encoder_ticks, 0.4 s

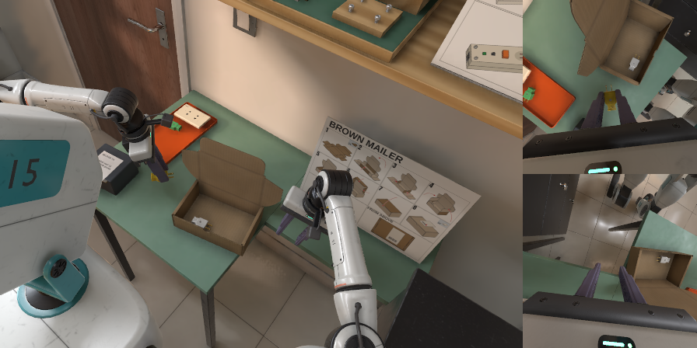R joints 99 41 -86 83 -74 94 -150, 512 -193 136, -5 20 -98, -22 95 21, 44. L joints 114 54 -99 115 -77 81 19, 439 189 146, 17 -16 -97, -67 -74 0, 27. Torso joints 271. Base. Camera 68 -341 955, 53 31 -79, 60 -80 9
3172,2517,1064,2991,1206,3118,346,44,3340,2664,926,3359,1170,2969,2262,27,271,0,0,2048

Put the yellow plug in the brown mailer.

3172,2517,1064,2992,1205,3117,346,44,3288,2461,948,3262,1195,2918,2162,0,272,0,0,2048
